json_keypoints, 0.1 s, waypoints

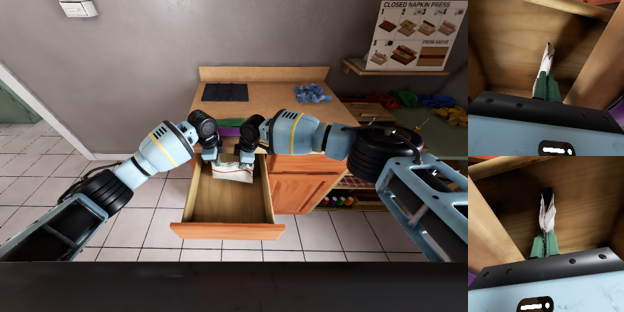R 567 -30 852, 5 16 -99, -100 -1 -5, 4. L 564 67 872, 5 -15 -99, 100 -5 6, 3. Base. Head 0 49. Camera 158 0 1375, 66 0 -75, 0 -100 0
{"right": {"points": [560.9, -48.7, 970.4, 578.5, -29.8, 852.6, 554.6, -30.0, 851.4]}, "left": {"points": [558.0, 86.1, 990.6, 575.8, 66.9, 872.9, 552.8, 68.1, 871.5]}, "base": [0.0, 0.0, 0.000], "head": [0.001, 0.848]}

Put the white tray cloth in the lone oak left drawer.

{"right": {"points": [554.2, -47.8, 966.3, 574.3, -29.0, 848.7, 548.3, -29.1, 847.2]}, "left": {"points": [549.2, 85.4, 987.0, 566.4, 66.0, 869.4, 546.4, 67.1, 868.0]}, "base": [0.4, -0.5, 0.000], "head": [0.003, 0.848]}
